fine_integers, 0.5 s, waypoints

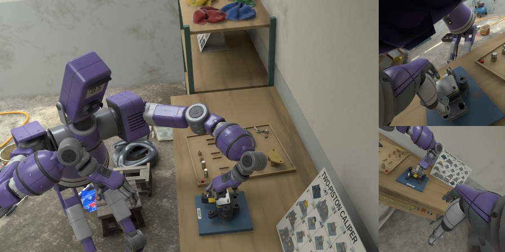R 481 -54 1089, 0 1 -100, 67 74 1, 96, tips 15 -12 123, 21 106 124, 4 106 125, -13 107 122. L 528 324 912, -13 7 -99, 53 85 -1, 35, tips 15 -12 112, 15 -81 113, 7 -44 71, -10 -41 65. Base. Camera 1479 -371 2014, -71 43 -55, 56 83 -7
48135,-5431,108922,-11342,-29277,-98,9600,1495,-1203,12307,2111,10564,12424,396,10633,12532,-1254,10668,12163,52815,32367,91164,-8321,-28745,-444,3534,1516,-1224,11211,1498,-8135,11310,658,-4381,7127,-984,-4055,6524,0,0,0

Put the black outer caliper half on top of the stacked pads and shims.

48140,-5447,108920,-11342,-29275,-99,9600,1492,-1201,12307,2112,10562,12425,393,10631,12533,-1256,10666,12164,52843,32368,93826,-8339,-28737,-424,3648,1505,-1172,11131,1502,-8232,11254,658,-4350,7363,-988,-4055,6582,0,-10,-1
